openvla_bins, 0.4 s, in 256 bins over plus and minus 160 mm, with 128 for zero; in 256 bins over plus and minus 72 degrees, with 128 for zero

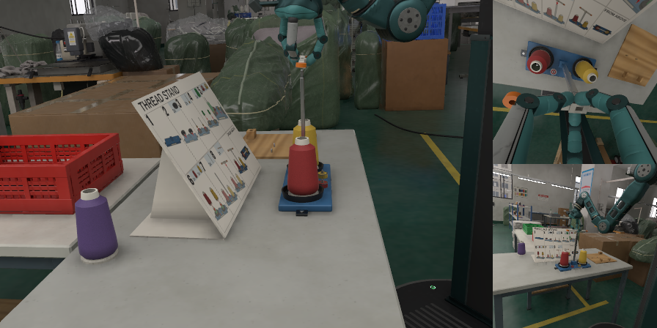R 111 -225 1037, 3 88 48, 37 -45 81, 11, tips 0 -10 147, 7 4 148, -20 12 152. Base. Camera 1145, -6 -95 -30

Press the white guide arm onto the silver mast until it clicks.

129 132 129 128 130 124 39 128 128 128 128 128 128 128 128 129 128 128 128
